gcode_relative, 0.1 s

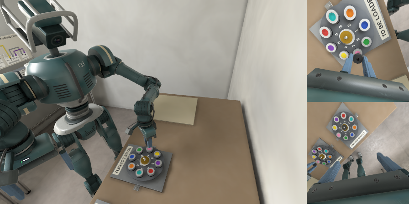R 476 -271 1165, 0 0 -100, -18 -98 0, 110. L 466 104 954, -1 0 -100, -92 38 0, 28. Base. Camera 866 -233 1542, -58 59 -56, 75 66 -9

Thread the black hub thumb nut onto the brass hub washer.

T2 G91 G1 X5.0 Y-11.9 Z-0.2 A0.0 B-0.4 C6.7 S19.4
